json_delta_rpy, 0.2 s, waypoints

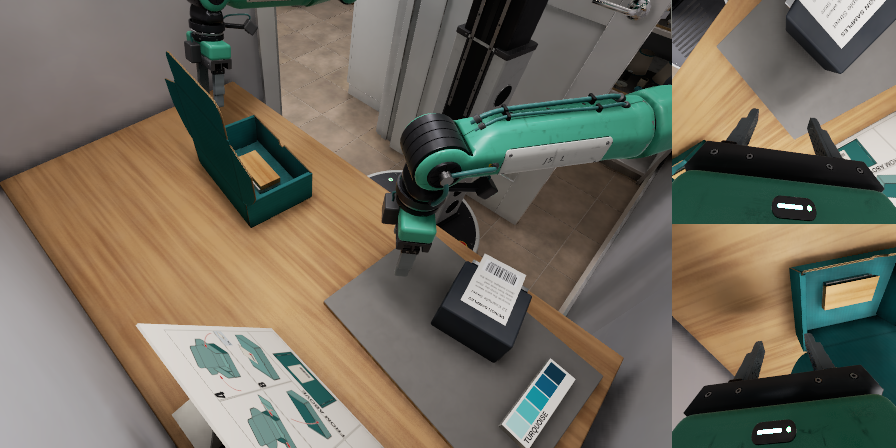R 615 -186 131, 20 14 -97, -7 99 13, 60. L 528 363 130, -1 0 -100, 65 76 -1, 73. Base. Camera 849 575 642, -40 -48 -78, -81 58 6

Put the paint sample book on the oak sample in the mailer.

{"right": {"position": {"x": 0.1, "y": -0.1, "z": -0.1}}, "left": {"position": {"x": -11.5, "y": 60.2, "z": -1.4}, "rotation": {"roll": 0.3, "pitch": 0.1, "yaw": 9.6}}, "base": {"forward": -0.1, "left": -0.1, "turn_left": 0.0}}
